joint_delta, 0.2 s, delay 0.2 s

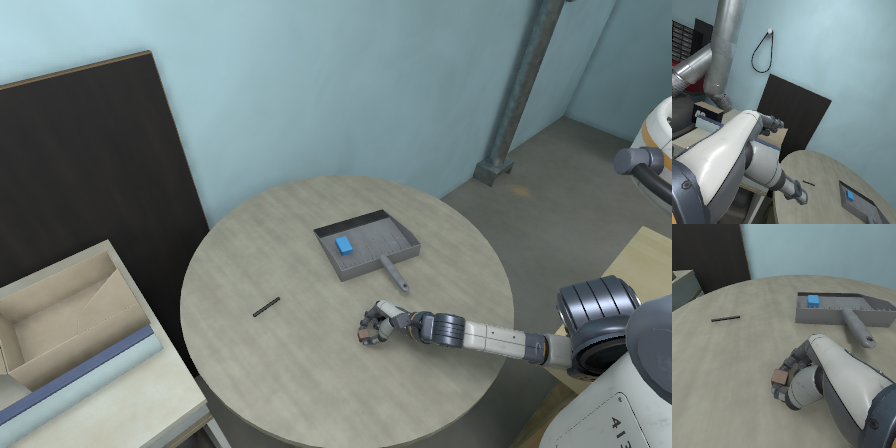R joints -32 12 16 125 -11 -52 89, 351 -346 19, 58 16 -80, 28 -96 2, 8, tips 15 29 124, 15 61 125, 6 44 68, -10 40 59, -21 40 54. L joints 57 13 3 83 74 -84 27, 542 66 417, -10 -91 -39, -94 22 -26, 96, tips 15 12 123, 21 -106 124, 4 -106 125, -13 -107 122, -28 -104 102. Torso joints 661. Camera 394 122 826, 4 -72 -70, -100 -7 1

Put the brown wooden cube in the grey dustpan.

R501550541586573399482492t502514496i502487496m500501496r500501498l500502497
